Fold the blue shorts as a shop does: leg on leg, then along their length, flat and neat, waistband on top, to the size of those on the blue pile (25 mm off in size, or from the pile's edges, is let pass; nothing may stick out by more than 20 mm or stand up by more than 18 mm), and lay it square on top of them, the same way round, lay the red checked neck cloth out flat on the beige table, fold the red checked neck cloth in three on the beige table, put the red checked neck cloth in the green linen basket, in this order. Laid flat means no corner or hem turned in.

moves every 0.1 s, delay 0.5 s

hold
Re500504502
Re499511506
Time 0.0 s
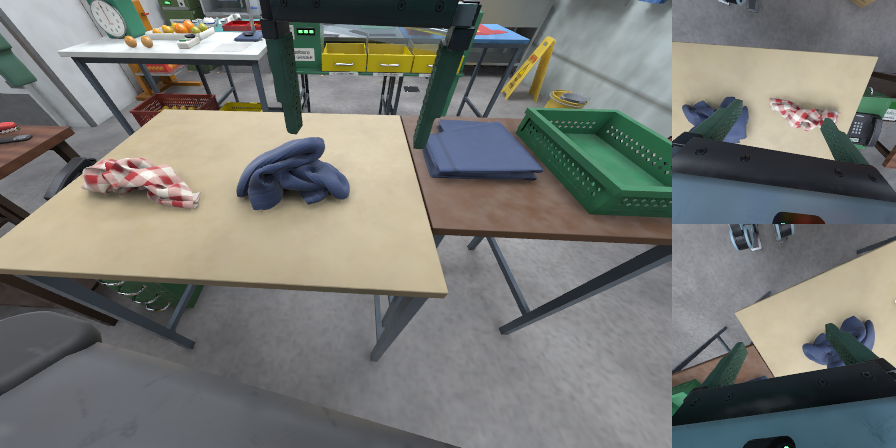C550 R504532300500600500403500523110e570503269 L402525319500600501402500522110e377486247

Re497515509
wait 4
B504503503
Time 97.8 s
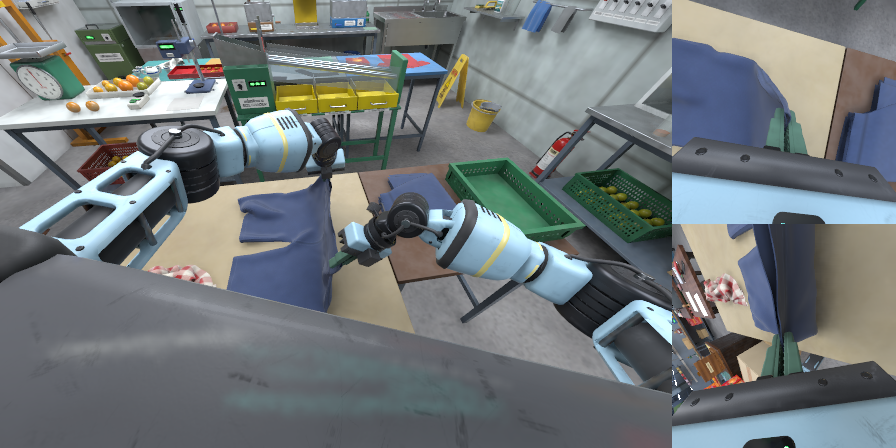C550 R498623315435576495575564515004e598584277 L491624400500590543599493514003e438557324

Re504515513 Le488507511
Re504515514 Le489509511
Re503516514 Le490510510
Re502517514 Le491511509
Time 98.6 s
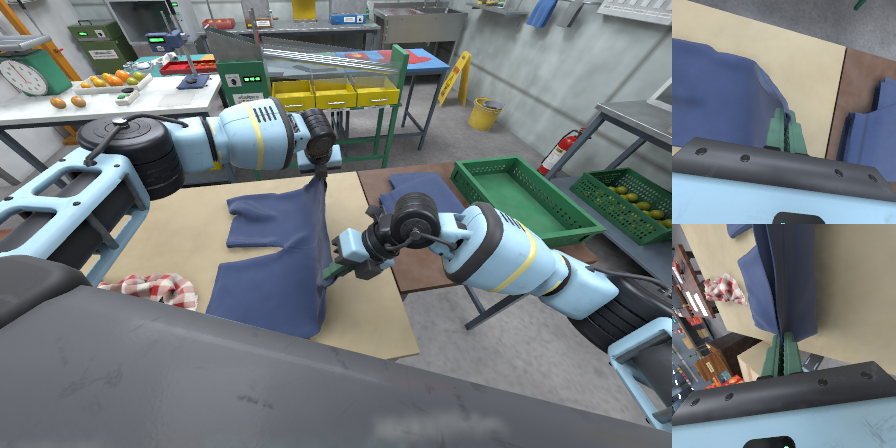C550 R494610301435576495575565514004e598582271 L487611385500591543599493514003e426550318

R499499498e498514512 Le496512505
Re498513512 Le497513504
Re497513511 L500497501501499500500e498513503
R499499498e497512510 L500498501e498512503
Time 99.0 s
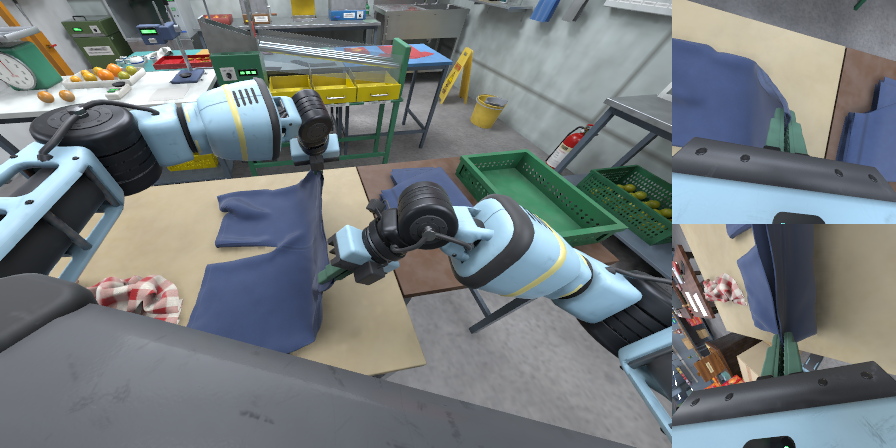C550 R493599294435576495575565514004e597578270 L486600379500590543599493514003e421544314

R499500498e497511510 Le499511502
Re497509508 Le499509502
Re497508507 L501498501e500508501
R500499498e497506506 Le500506501
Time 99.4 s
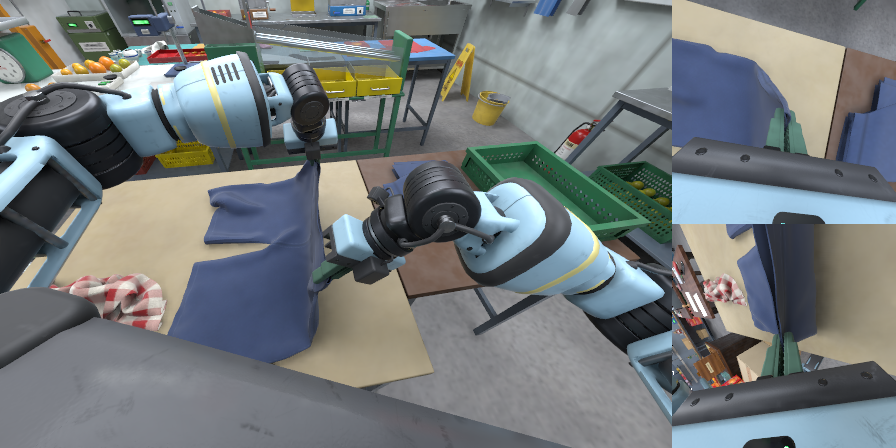C550 R492588290435576495575565514004e596573270 L485589374500591543599493514003e419539312

R500501498e498506504 L500500501
Re498504503
L500500501
hold
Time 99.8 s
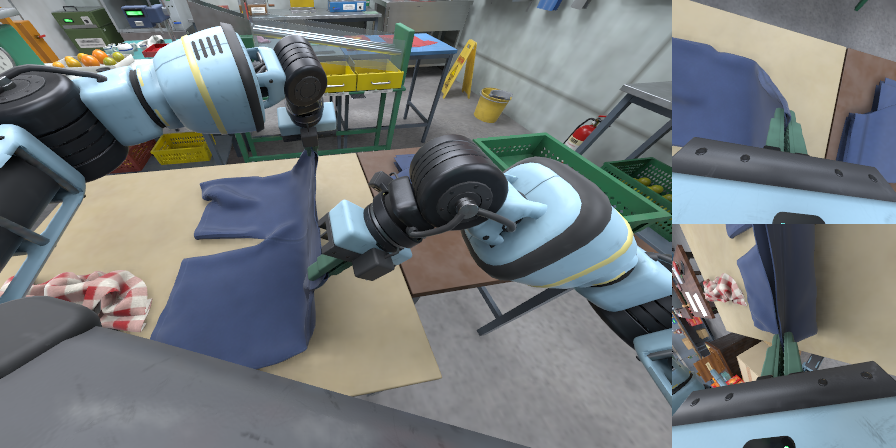C550 R491579287435576495575565514004e594569271 L484580372500590543599493514003e418535310

hold
hold
hold
hold
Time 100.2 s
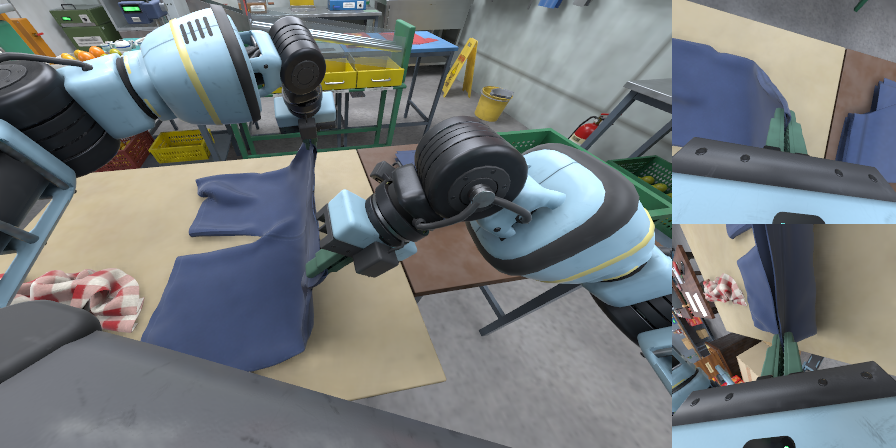C550 R491576286435576495575565514004e593567271 L484577371500590543599493514003e418533309

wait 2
R506507501499499499500 L506506503500500501500
R513514503499499498500 L512512504500499502500
R517517505499498497500 L516515504501499503500
R517517505499498497500 L515515505501499503500
R516517505498499498500 L514515505501499503500
R516517504498499498500 L514515505501500503500
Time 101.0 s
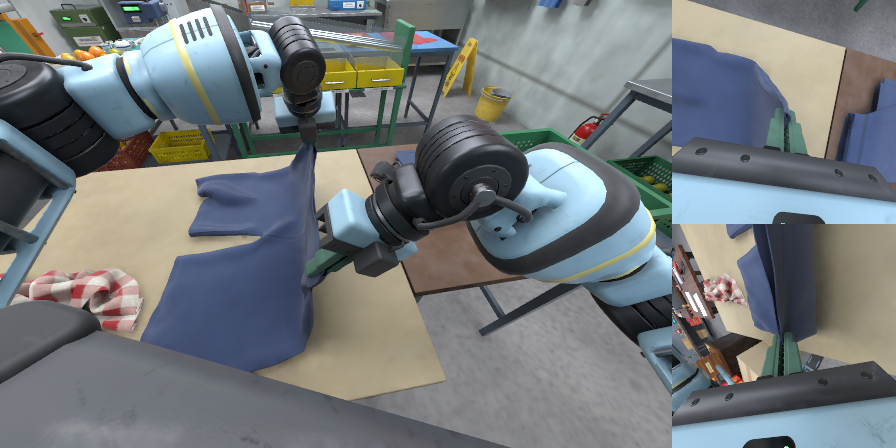C550 R491576286435576495575565514004e594567271 L484577371500590543599493514003e419534309

R516517505499499498500 L514515505501500503500
R516517505499499498500 L514516505500499503500
R516517505499499497500 L514516505500499503500
R516516505499500497500 L514516505
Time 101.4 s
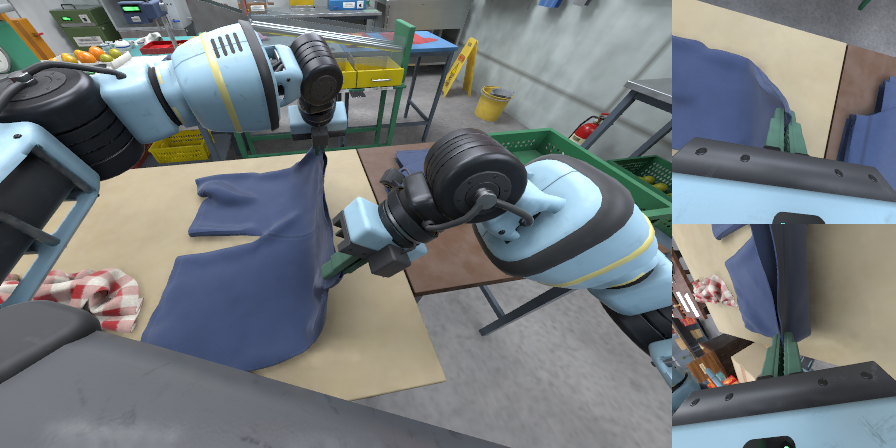C550 R498583288438578493577562514004e599570267 L490583373496590542599498515003e427536311

R516516506499500497500 L513516505501500502500
R516517506 L514517506
R516517507500500498500 L515517506501500501500
R517517507501500497500 L514516506501500501500
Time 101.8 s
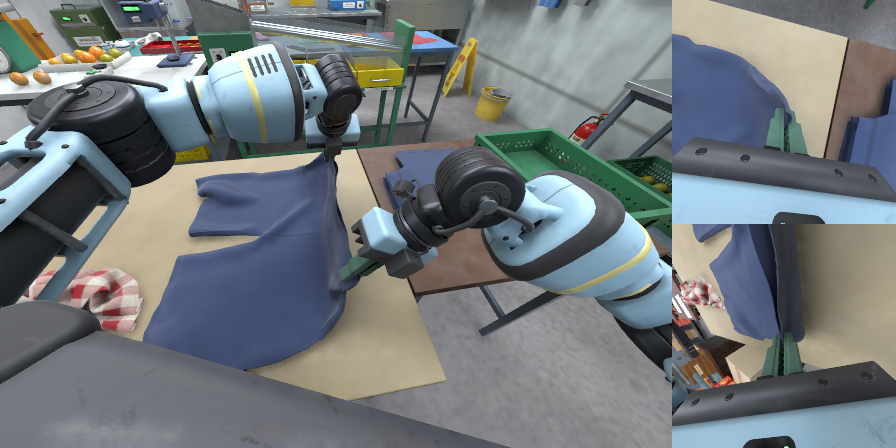C550 R505590291441580491579560514004e603573264 L496590375491590542599502516003e437540311

R516516506501500497500 L514517506501500501500
R515517506500500497500 L514517505501500501500
R515517505500500497500 L513518504501500501500
R515518504501500497500 L511518503501500501500
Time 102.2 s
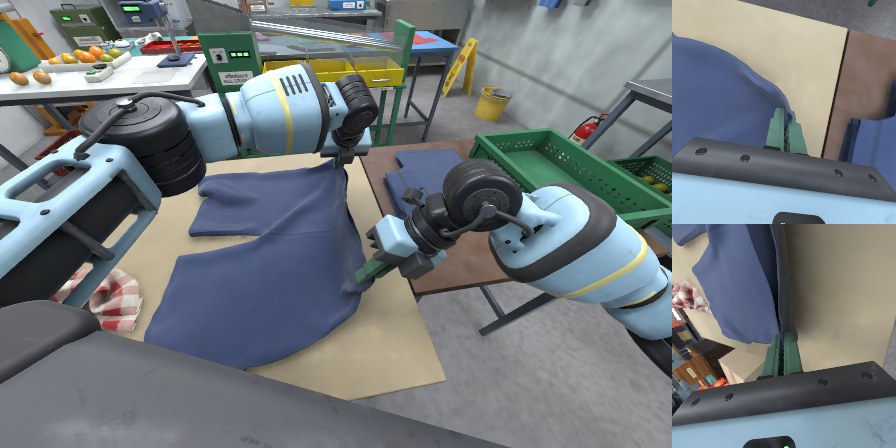C550 R512597293443582490581557513004e606575260 L502597377489590543599504517003e445544311

R514519503501500497500 L510519503501500502500
R512518502500500497500 L509518502502500502500
R508511502500500498500 L505512501
R503504501
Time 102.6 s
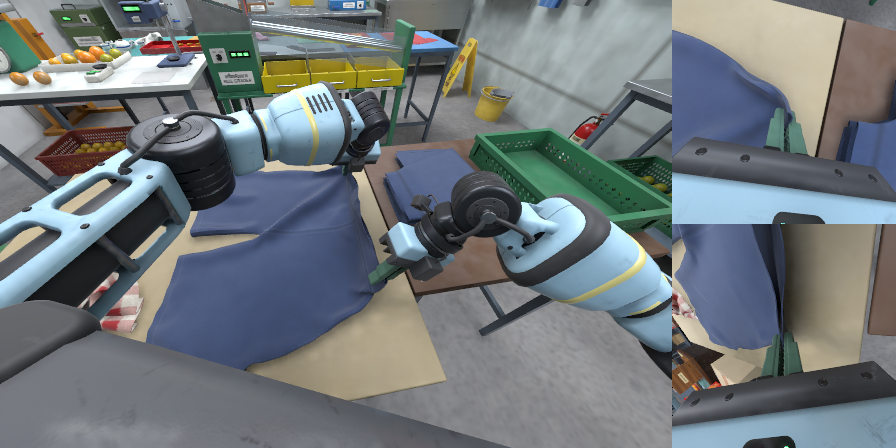C550 R519604296447584491583554514004e609576257 L508604379487589543598506517003e455548309

hold
hold
hold
L500501500499500500540
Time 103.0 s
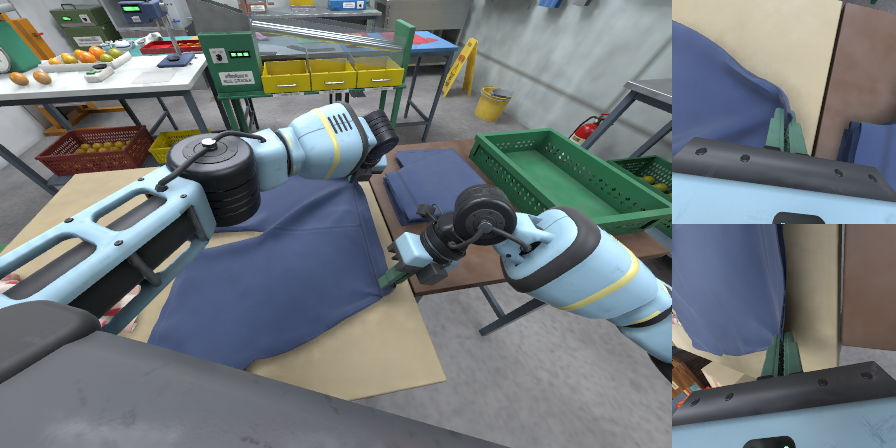C550 R524612297451587491585550514004e611578255 L512612380485588545598508517003e461553307

L500501500499500500540
L500501500500500500538
hold
hold
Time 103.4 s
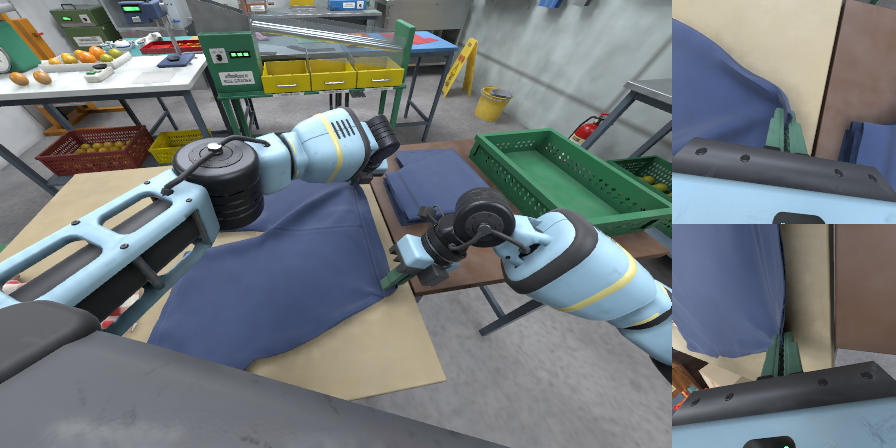C550 R525612297451587492586550514004e611578255 L512612380485588545598508517003e461553307

hold
hold
hold
L507483499500500498515
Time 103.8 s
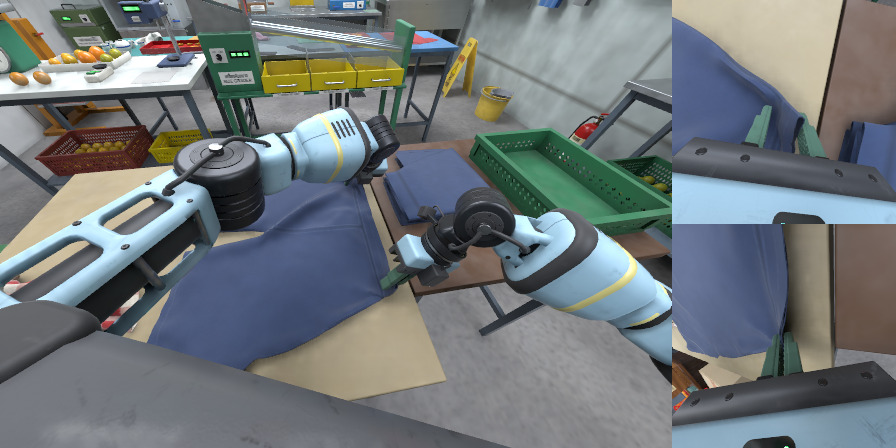C550 R525612297451587492586550514004e611578255 L512612380485588545598508517045e462553306

L512466498501501496500
L504456496501501496500e484473506
L490456494501500497500
L481458494500500497500
L478465494500501497500
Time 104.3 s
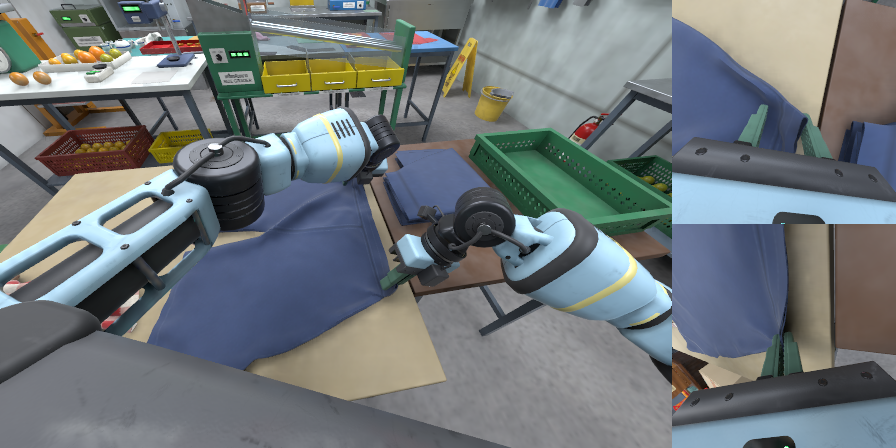C550 R525612297451587492586550514004e611578254 L512612380485588545598508517045e462552307

L474473495
L471478496500500500500
L467482496
L464483496
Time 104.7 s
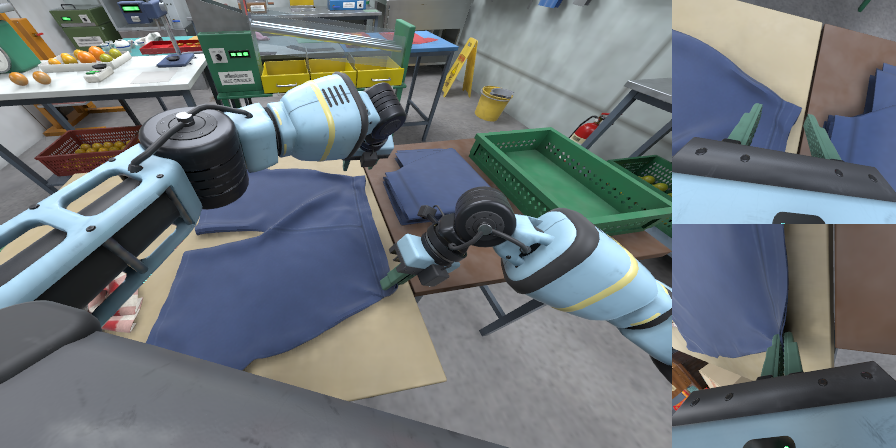C550 R525611297451587492585550514004e611577255 L512593378491588546599502516060e451540310

L459484496501500500500e459490498
L457485496e457489494
L454487496
L453489495
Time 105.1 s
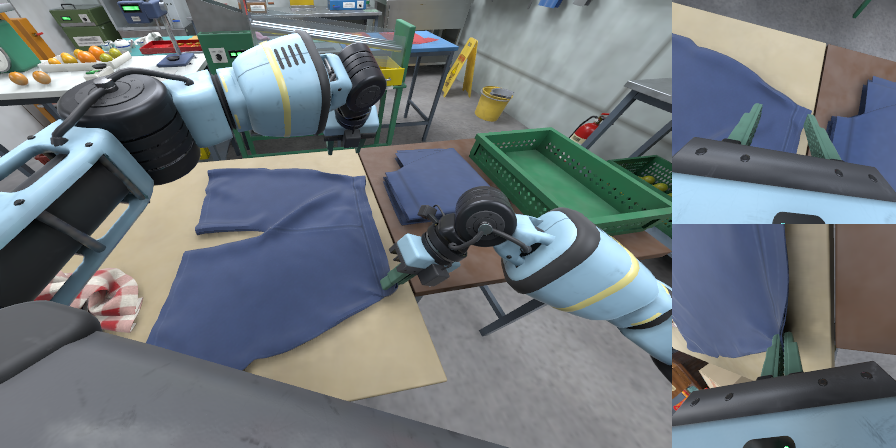C550 R525611297451587492585550514004e611577255 L500581376493588547599500516060e436535311

L451489496
L451490496
L451492496501500501500
L451494496e462498482
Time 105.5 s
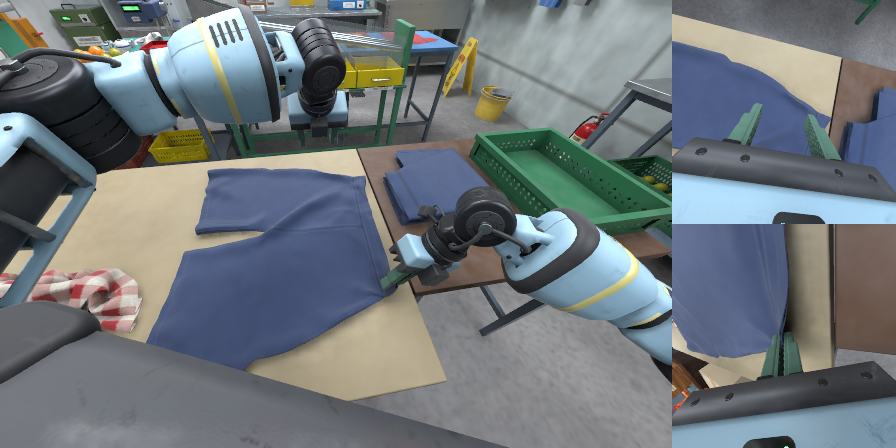C550 R525611297451587492585550514004e611577255 L483574374493587548599500516060e418531309

L452496496
L454498497
L455499498501499501500
L456500498501499502500
